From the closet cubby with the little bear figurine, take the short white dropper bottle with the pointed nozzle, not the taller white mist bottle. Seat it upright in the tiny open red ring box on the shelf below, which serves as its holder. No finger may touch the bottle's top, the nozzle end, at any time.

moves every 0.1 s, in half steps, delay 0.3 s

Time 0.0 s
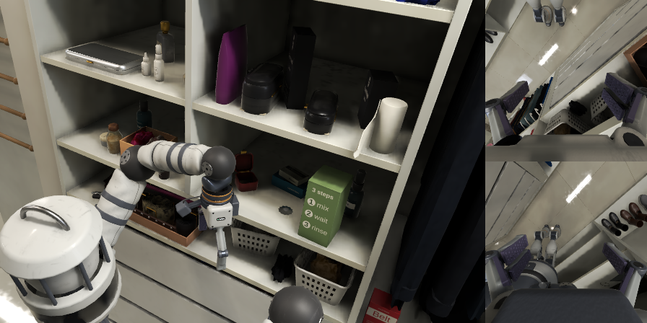C532 R527663332500600500529500404120e494634280 L497661417500600500471500596120e448631454

hold
R498490499 L498490499e477474485
R493472498501500498500e477466500 L493472498501500498500e454446469
R491458498501500496500e456440506 L491458496501500496500e448430460
R496464499e450432515 L496464499e458434457
R507486502499500502500e462446520 L507486504501500502500e475452461
R513508503499500504500e484476519 L514506505499500504500e495478474
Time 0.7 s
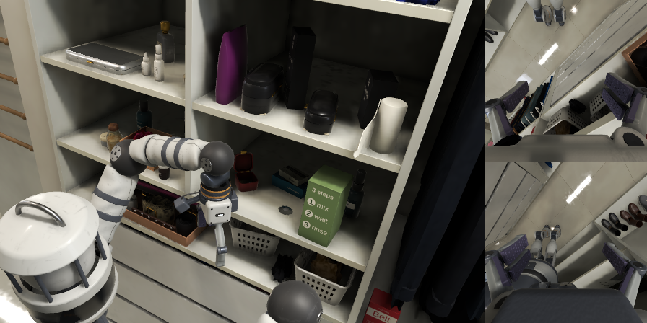C532 R526657332502600501529500404120e489627281 L496656416502600500471500596120e440622448

hold
hold
hold
hold
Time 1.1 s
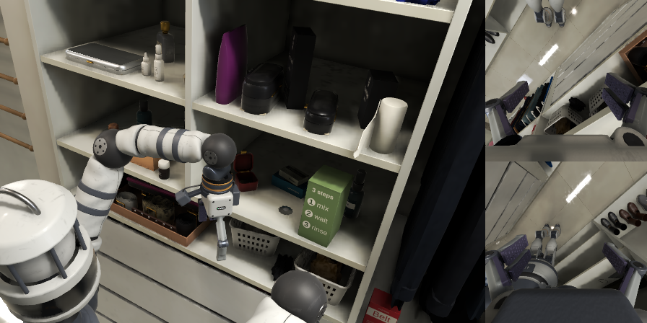C532 R528657332499600500529500404120e485620284 L498655417499600500471500596120e438616442

L510498516508506498492e508506506
L519496532513514494478e514512515
L522490542519520493500
L521488546525524491464
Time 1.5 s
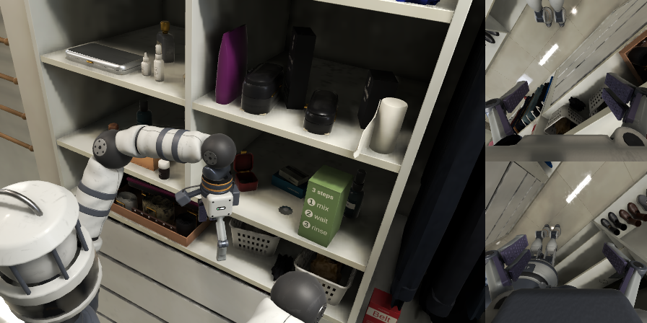C532 R527656332500600500529500404120e484620284 L498654418501600502473498596120e438616443

L520484542527528491500
L516484537527528491467
L513482532528528490500
L510480528528528490482
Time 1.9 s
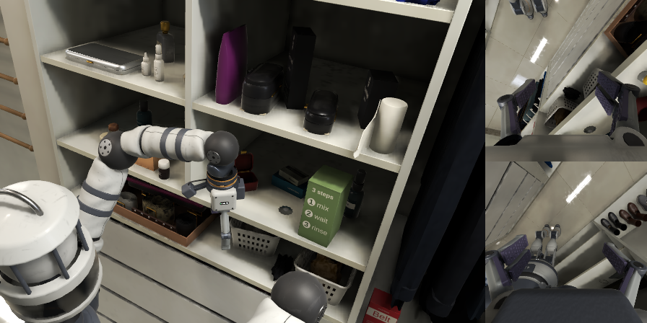C532 R527656332500600500529500404120e484620284 L503652427508598517489484598084e439617444

L506478523527526491500e486498508
L506478521527526491484e488504516
L506478521528526490500e488506518
L503478518527526491500e488506518
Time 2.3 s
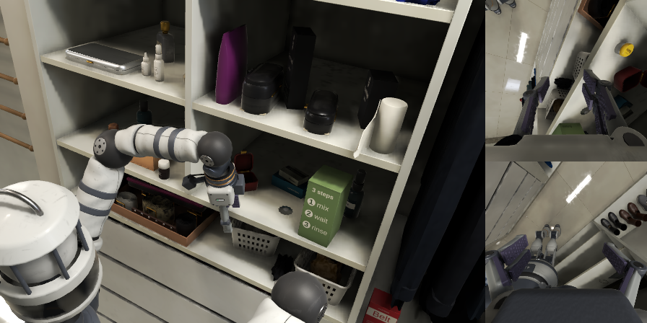C532 R527656332500600501529500404120e484620284 L505648434520592533508465593055e437616444

L500474515527526493500e484506519
L500472515527526493500e486506518
L500474515527526493500e487508520
L497472513527526493500e485510523
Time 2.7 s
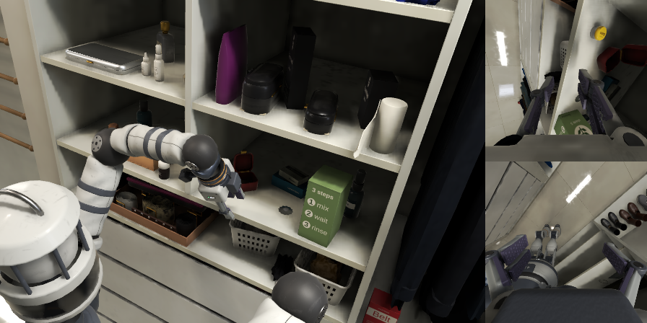C532 R527656332500600501529500404120e484620284 L505643438534582546523446581043e434617448

L495470512529526492500e485510523
L492468510530524494500e485512523
L490468511530524494500e485512523
L488468509530524494500e484514525
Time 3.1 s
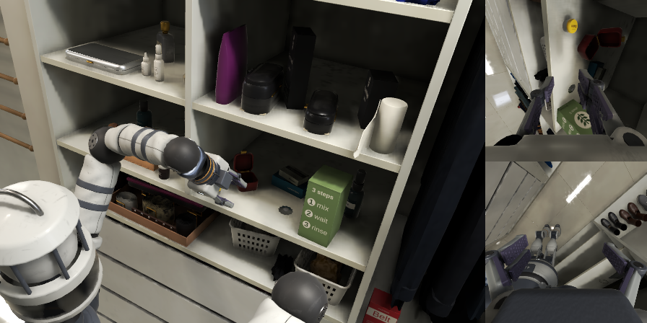C532 R527656332500600500529500404120e484620284 L505636440548569554533429562043e431619453

L486464508530524494500e481514524
L483466507530522494500e483516523
L481464505532522496500e483516523
L479460506532522496500e481516522
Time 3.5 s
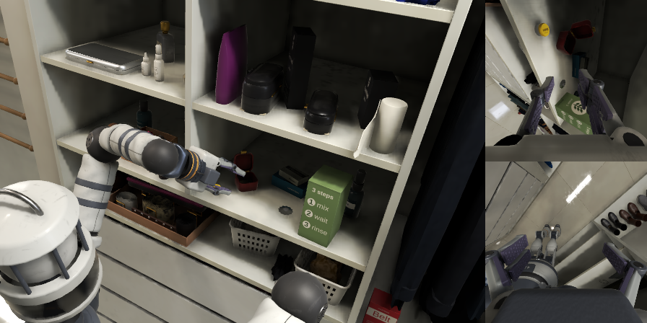C532 R527656332500600501529500404120e484620284 L502629442561554558539416537043e427622458

L474460505532520496500e481516522
L472460503532520496500e483518521
L468456502534518495500e480518520
L466458503534516497500e482518519
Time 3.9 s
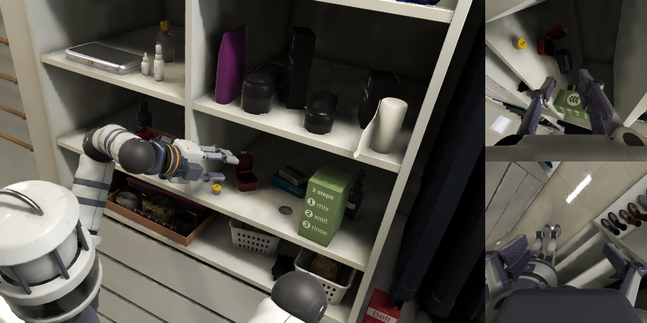C532 R527656332500600500529500404120e484620284 L498621444572538558540409510043e423626463

L461454502534516497500e482518517
L459450503534514497500e481516515
L456452506537512498500e485518514
L452446507537512498500e483516515
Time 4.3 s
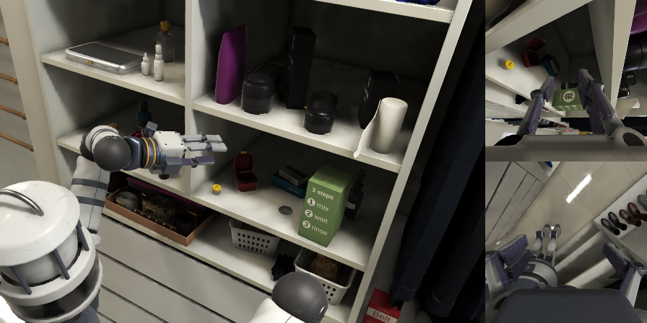C532 R527656332500600501529500404120e484620284 L490611444581521555536409481043e418630467

L449446510537510500500e485514512
L446444514537506500500e484514510
L447448520538504502500e486514508
L445444527540502504500e486514510
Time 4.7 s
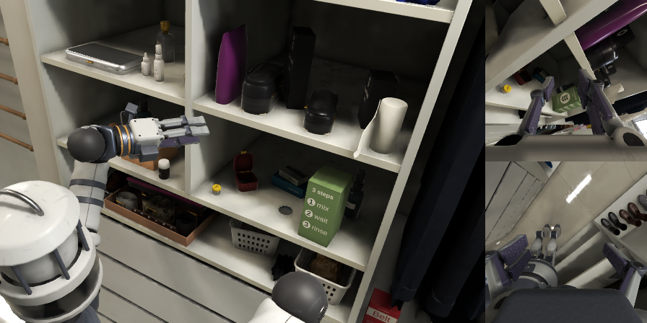C532 R527655332500600501529501404120e484620284 L479599445586506550533418453043e415633471

L441444534540498504500e486512508
L443450542539496506500e484514509
L446458554537494509500e488518509
L442462563536490511500e487520512
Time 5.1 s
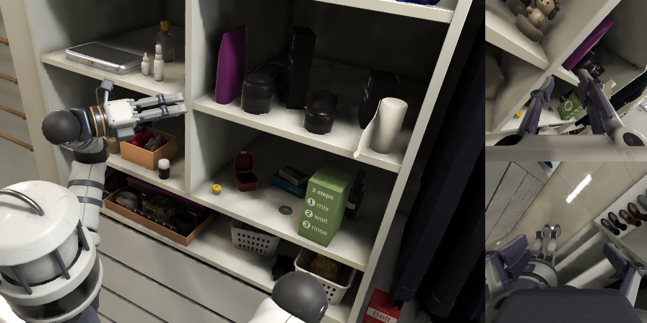C532 R527655332500600501529500404120e484620284 L467587451587494549534436431043e411636473

L440472572535486514500e485522512
L440480576533486514500e483524513
L443490580531484516500e485524512
L443494580530482519500e488520509
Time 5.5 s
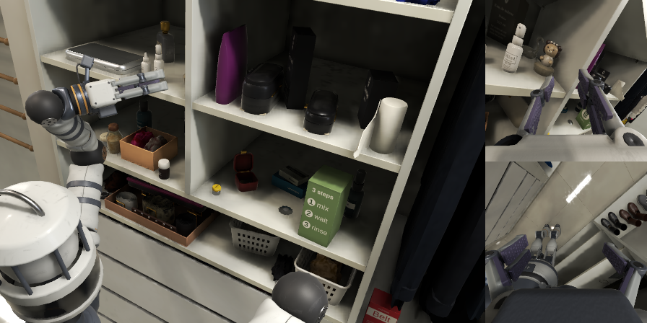C532 R527656332500600501529500404120e484620284 L454579464585488551543460419043e408640475

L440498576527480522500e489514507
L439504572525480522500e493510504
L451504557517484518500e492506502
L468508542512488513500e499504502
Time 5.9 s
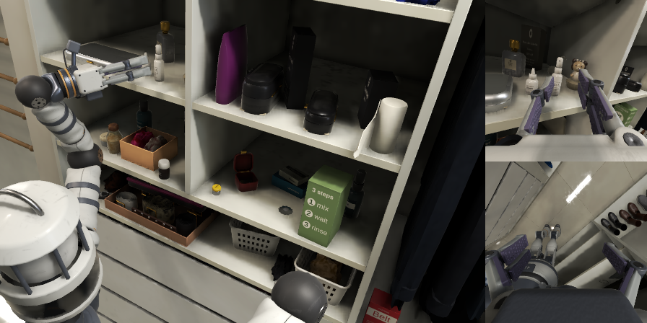C532 R527656332500600501529500404120e484620284 L441578481581488558556485419043e405645477

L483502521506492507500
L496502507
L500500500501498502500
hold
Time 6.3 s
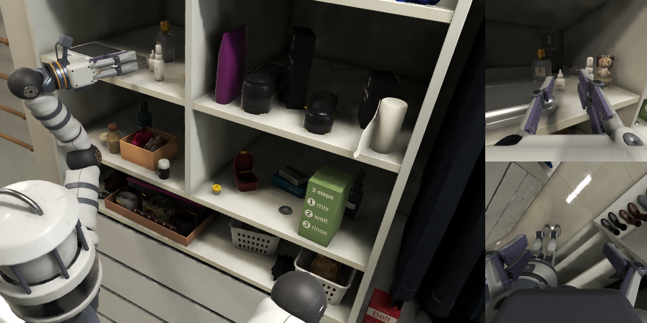C532 R527656332500600501529500404120e484620284 L433579491577490563564499423043e404646478

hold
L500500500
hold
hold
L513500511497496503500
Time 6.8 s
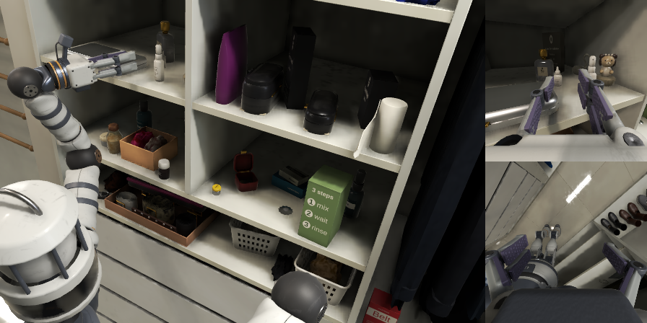C532 R527656332500600500529500404120e484620284 L433579491576490564564500423043e404646477

L527500524494492508497
L537494538489486513500
L538490548485480514500
L535494547485478514500
L532500541485480512500
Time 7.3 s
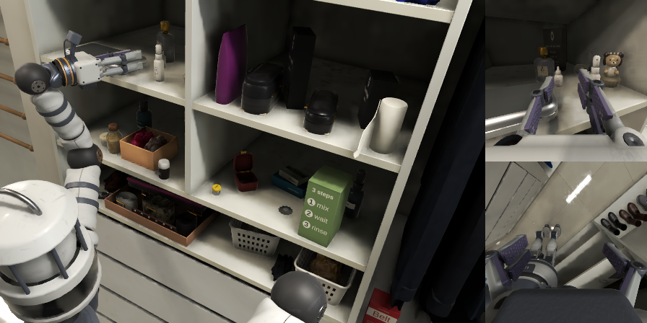C532 R527656332500600500529500404120e484620284 L438578496573498568568500427042e407643476

L522504529488484509500
L513504517493488506500
R500500500 L506502509
hold
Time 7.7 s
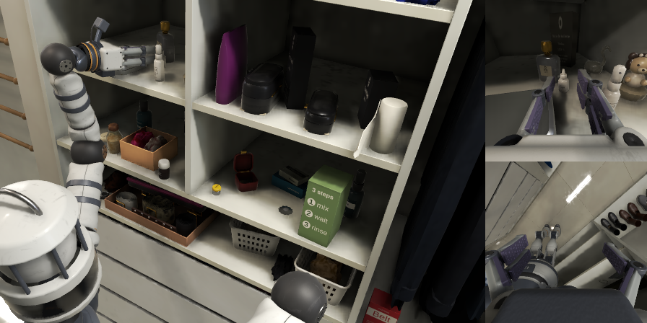C532 R527656332500600500529500404120e484620284 L445578505562513577578500437040e411637473

L501500502500500500500
hold
hold
L506504509497494503500
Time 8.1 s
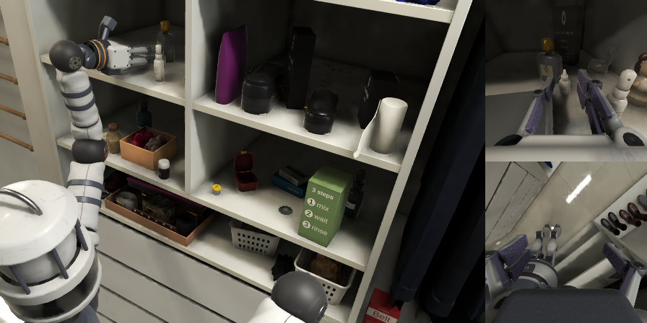C532 R527656332500600500529500404120e484620284 L446578506560515579579500439040e411636473

L513508517493488504500e519492495
L516510523489484507500
L517512524489484507500
L513508519491486505500
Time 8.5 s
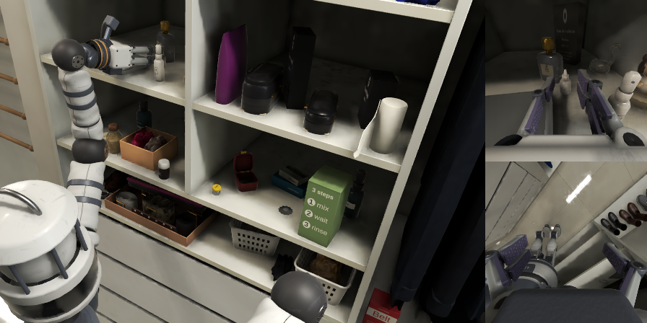C532 R527656332500600500529500404120e484620284 L447579508556518581582500443040e413635472

L510508516495488503500
L506504509497492503500
hold
hold
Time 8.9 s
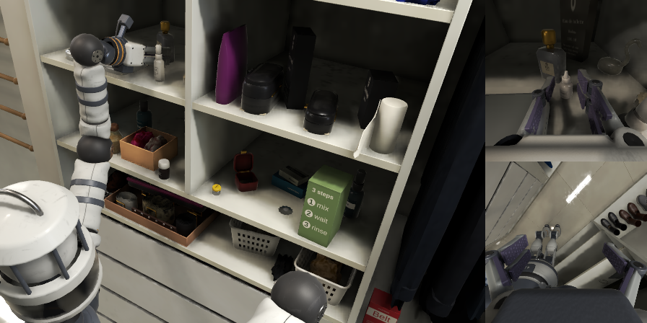C532 R527656332500600500529500404120e484620284 L450581512547526584588500452040e416633470

L498500501502500499481
hold
hold
hold
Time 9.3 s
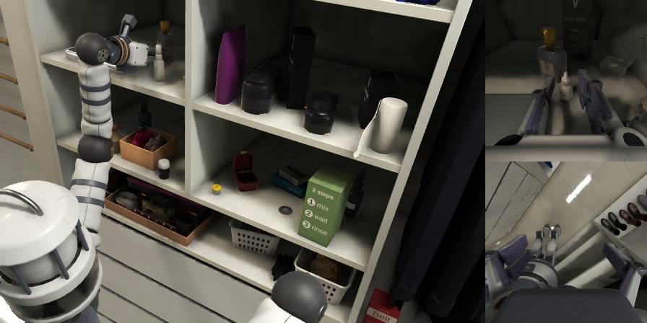C532 R527656332500600500529500404120e484620284 L450581512545526585588500453040e417633470

hold
hold
hold
L500500500500500500497
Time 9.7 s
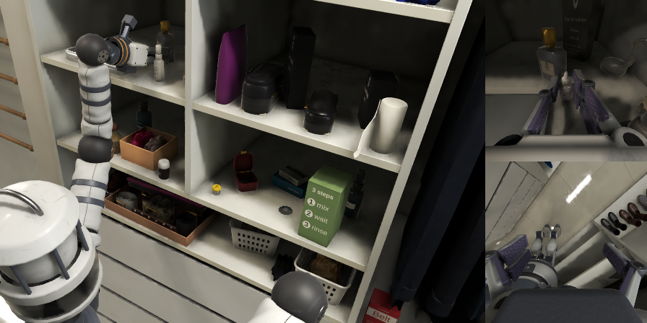C532 R527656332500600500529500404120e484620284 L451581513545526585588500453024e417633470

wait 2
L499488488504508493500
L495478474509518487500
L487476466512524484500
L480480462516528483500
L470490458515530486500
L463496456513532486500
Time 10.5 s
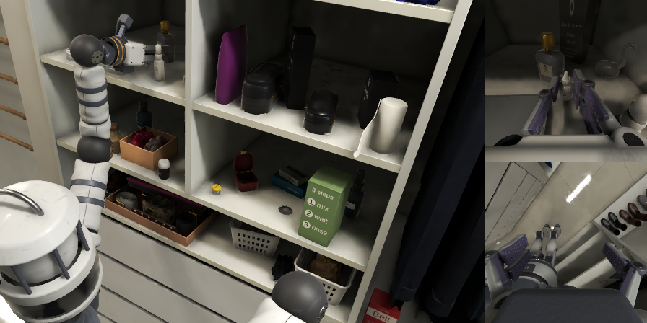C532 R527656332500600500529500404120e484620284 L450578509554519582584497445024e414634471

L460500451511534489500e481524513
L462502444512536491500
L476504432511536493500
L491504422507536496500
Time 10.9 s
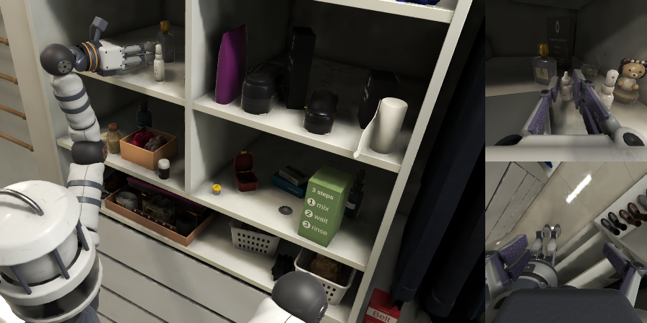C532 R527656332500600500529500404120e484620284 L443576499572503569569495428024e409640475

L517502410504532499500
L541502406503528503500
L559506410500522508500
L567512416498516509500
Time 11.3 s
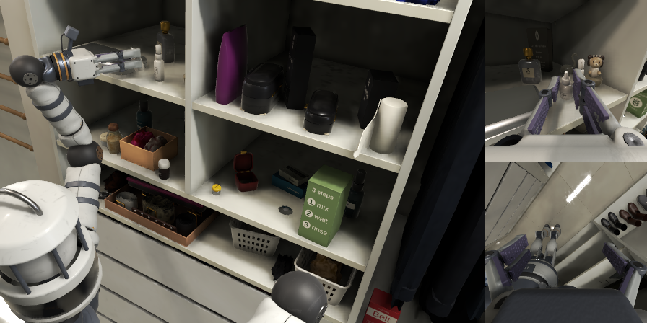C532 R527656332500600500529500404120e484620284 L439577484587495548548497412024e407642475

L570522421497510511500
L574534428495506514500
L574544437495502514500
L576550443493498514500
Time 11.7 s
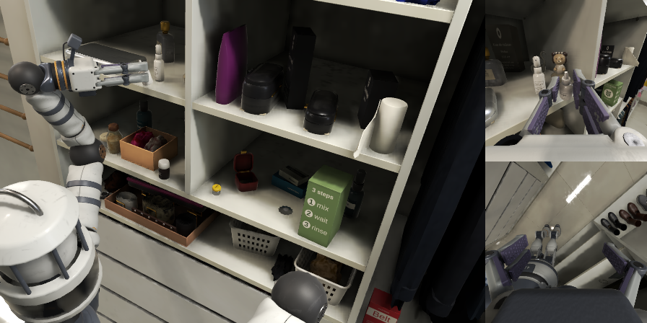C532 R527656332500600500529500404120e484620284 L451579465593499536536499407024e411638474

L575558449493492514500
L575562457493488514500
L579566471493484514500
L581566485493480512500e549494489
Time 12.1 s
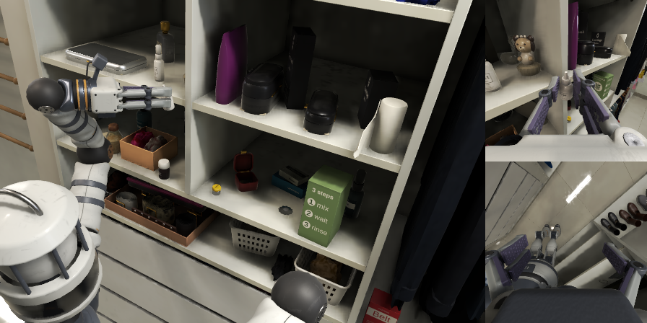C532 R527656332500600500529500404120e484620284 L467588452592509537537499407024e417636472

L581568499494476510500e543496491
L577566510494474510500e534494489
L573564516494470508500e536492486
L572568520496466507500e540490481
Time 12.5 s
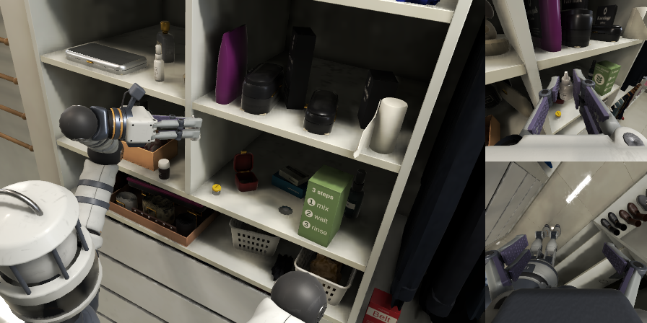C532 R527656332500600500529500404120e485620284 L484603447585519549550499414024e427634470

L563564520495464505500e531482475
L553560519495464505500e526474466
L540554516495464503500e522468459
L531550515497464503500e521466455
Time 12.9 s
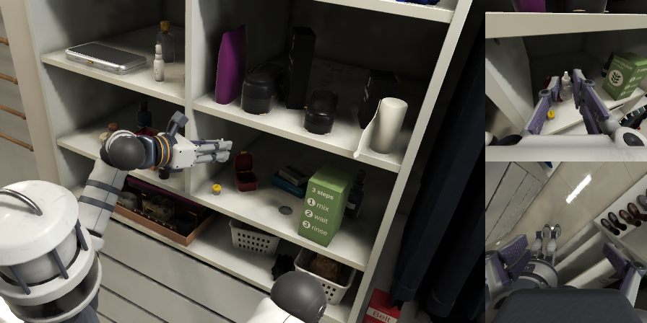C532 R527656332500600500529500404120e484620284 L500617451570525567570499428024e434631466

L520546511497464503500e520464449
L510542508496464501500e519466445
L503538505494466502500e517470446
L499528502496472501500e514476453
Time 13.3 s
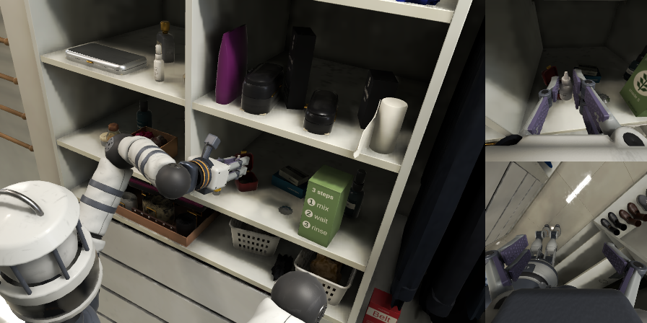C532 R527656332500600500529500404120e484620284 L508629454548529583587500450024e439624456

L494518502498480501500e510484466
L494512500498488501500e505492480
L498506501498494501500
L500502500
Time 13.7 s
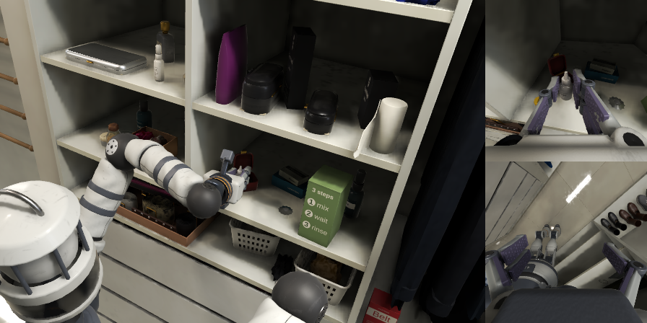C532 R527656332500600500529500404120e484620284 L509636455527531591596499472024e442619446

hold
hold
hold
L505500511500492500500
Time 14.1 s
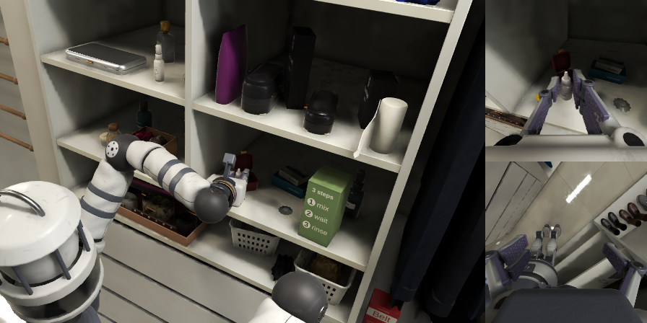C532 R527656332500600500529500404120e484620284 L508637455523532592597500476024e443619445

L509500527500482500500e517500485
L513500542500472500500e527500476
L516500552500466500500e536506474
L517500556500464500500e545512474
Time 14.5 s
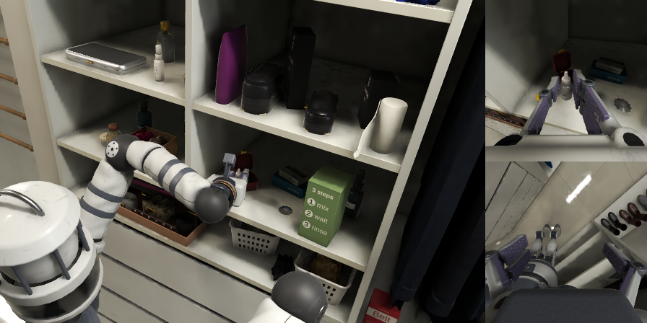C532 R527656332500600500529500404120e484620284 L509638457519532593598500480024e445619444

L518502553500466500500e550520476
L514504544502472499500e541516475
L509514535502478499500e533514477
L505514519502488499500e518506483
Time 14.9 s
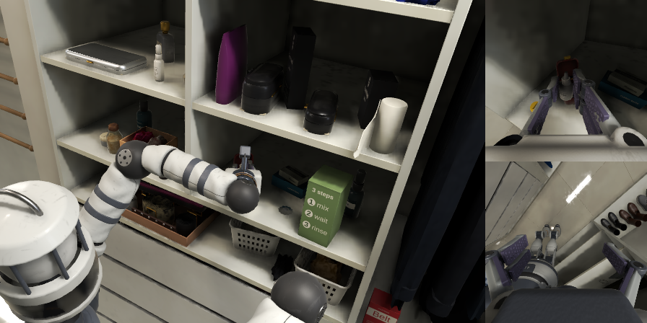C532 R527656332500600500529500404120e484620284 L512638468495533594600500506024e454621438

L502520508502496499500e505502495
L502524501e501500498
L500522500e498498499
L500522500e499498496
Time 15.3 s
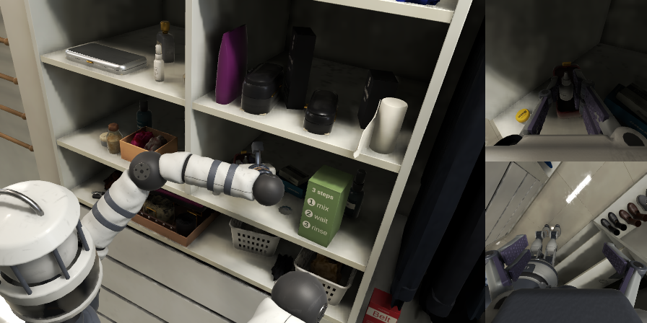C532 R527656332500600500529500404120e484620284 L514640474481532593598500520024e459624435

L500520500e500498494
hold
hold
L500500500
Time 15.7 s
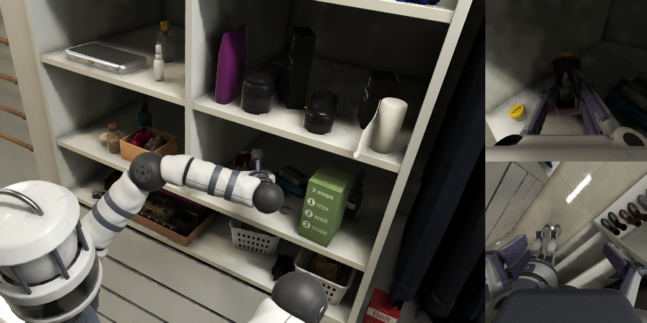C532 R527656332500600500529500404120e484620284 L514645474482532593598499519024e459623434

hold
L500502500500500500506
hold
L498502501e498496494
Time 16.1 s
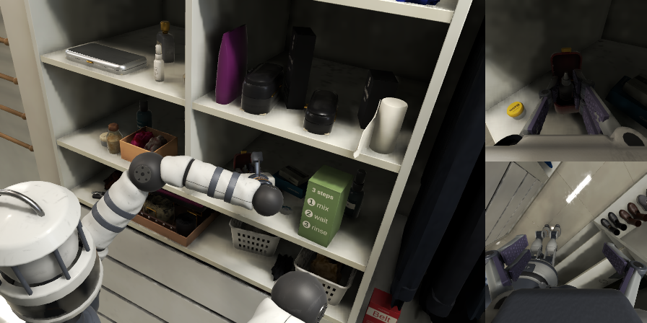C532 R527656332500600500529500404120e484620284 L514646474482532593598499519024e459623434

Le500496494
L500502500
L504494491e502496483
L506484482e503492466
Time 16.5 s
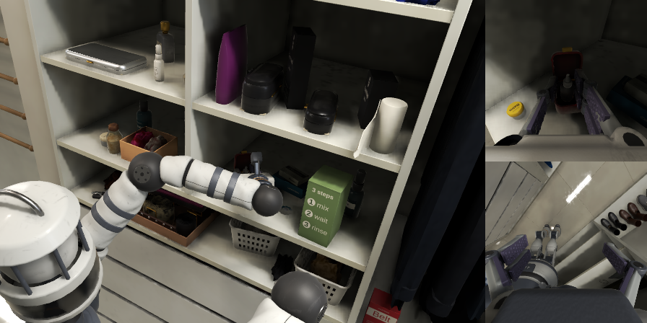C532 R527656332500600501529500404120e484620284 L514646474482532593598499519030e458623433

L507474471e503490458
L506474467500500500503e502490454
L507476457e506494447
L512480445500500500520e512502445
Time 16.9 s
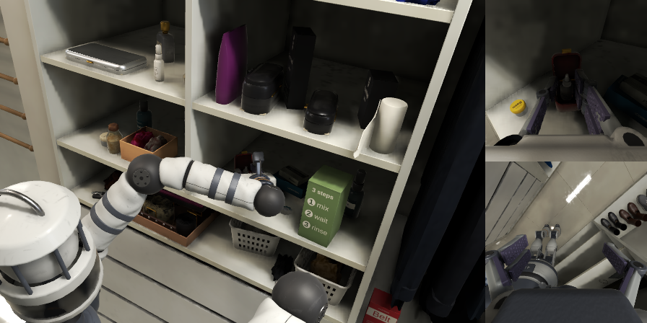C532 R527656332500600500529500404120e484620284 L515644471482532593598500519030e459621427

L516480429
L515480424500500500519
L513482424
L513486432500500500511
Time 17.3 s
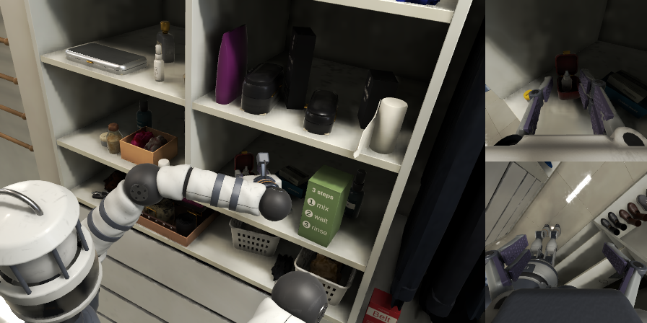C532 R527656332500600500529500404120e484620284 L518639459482532593598499520050e461622416

L511490449
L506496467
L502498485
hold
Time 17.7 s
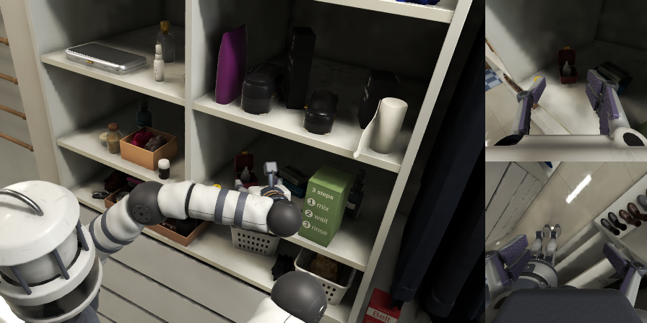C532 R527656332500600500529500404120e484620284 L520635444482533593598499519072e465625406

hold
hold
L500500500
hold
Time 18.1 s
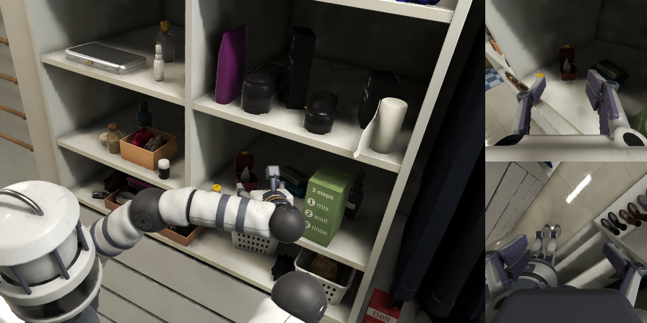C532 R527656332500600500529500404120e484620284 L521635442482532593598499519072e466626405

hold
hold
hold
hold
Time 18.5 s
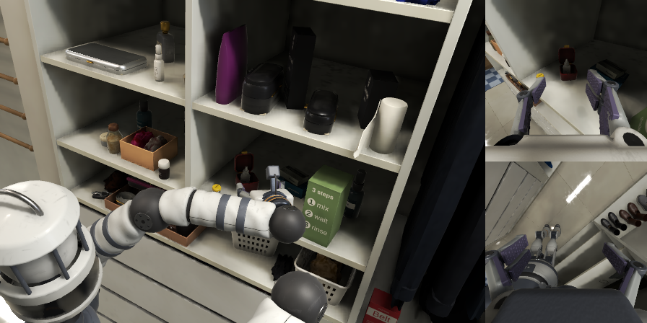C532 R527656332500600500529500404120e484620284 L520635442482532593598499519072e466626405

hold
